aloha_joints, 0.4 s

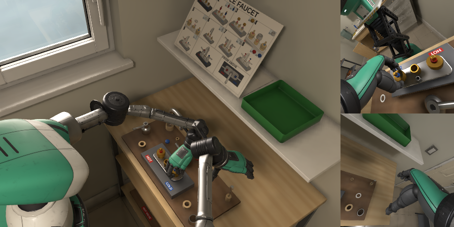R joints 101 17 -87 84 -117 82 -112, 570 28 327, 0 0 -100, 100 0 0, 96, tips 15 -12 123, 21 106 124, 4 106 125, -13 107 122, -28 104 102. L joints 80 35 -95 58 114 -99 -134, 473 241 88, -1 0 -100, 91 42 -1, 31, tips 15 -25 125, 24 -71 125, 6 -70 125, -10 -43 56, -22 -42 51. Torso joints 302. Base. Camera 195 -479 1237, 22 65 -73, 95 -31 2
[1.395, 0.619, -1.659, 1.009, 1.995, -1.732, -2.336, 0.32, 0.015, -0.025, 0.125, 0.024, -0.071, 0.125, 0.006, -0.070, 0.125, -0.010, -0.043, 0.056, -0.022, -0.042, 0.051, 1.770, 0.298, -1.511, 1.470, -2.050, 1.429, -1.951, 1.00, 0.015, -0.012, 0.123, 0.021, 0.106, 0.124, 0.004, 0.106, 0.125, -0.013, 0.107, 0.122, -0.028, 0.104, 0.102, 0.302, 0.000, 0.000, 0.000]

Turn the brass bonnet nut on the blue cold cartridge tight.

[1.391, 0.697, -1.649, 1.075, 2.068, -1.619, -2.132, 0.38, 0.016, -0.022, 0.125, 0.024, -0.074, 0.126, 0.006, -0.072, 0.126, -0.011, -0.042, 0.056, -0.021, -0.041, 0.052, 1.769, 0.297, -1.511, 1.470, -2.051, 1.429, -1.949, 1.00, 0.015, -0.012, 0.123, 0.021, 0.106, 0.124, 0.004, 0.106, 0.125, -0.013, 0.107, 0.122, -0.028, 0.104, 0.102, 0.303, 0.000, 0.000, 0.000]
